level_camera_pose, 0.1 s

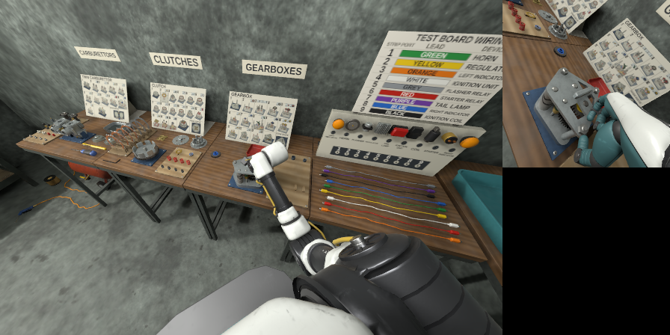R 40 571 521, 0 100 0, -24 0 97, 15, tips 17 25 107, 17 68 108, 7 43 74, -10 40 66, -21 39 59. Base. Head -29 46. Camera 688, 0 72 69, 100 0 0
R510643380500600500476500597015t500500500i500500500m500500500r500500500l500500500 B500500500 E500500

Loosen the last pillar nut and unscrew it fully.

R510645380500600500475500597016t500499500i500501500m500500499l499500499
